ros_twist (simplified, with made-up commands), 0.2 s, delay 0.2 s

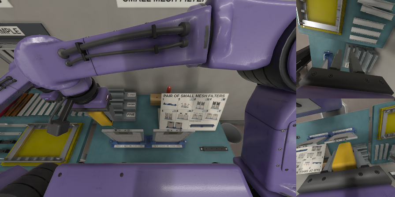R 271 154 1137, 1 0 -100, -1 100 0, 46. L 402 415 1011, 0 0 -100, 100 0 0, 26. Base. Head 0 55. Camera 122 0 1451, 57 0 -82, 0 -100 0

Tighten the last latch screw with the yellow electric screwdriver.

right_twist: {linear: {x: 0.000, y: 0.003, z: -0.004}, angular: {x: 0.02, y: -0.01, z: 0.00}}
right_gripper: {position: 0.036}
left_twist: {linear: {x: 0.000, y: 0.000, z: 0.000}, angular: {x: 0.00, y: 0.00, z: 0.00}}
left_gripper: {position: 0.026}
cmd_vel: {linear: {x: 0.000, y: 0.000}, angular: {z: 0.00}}
head: {pan: 0.00, tilt: 0.00}
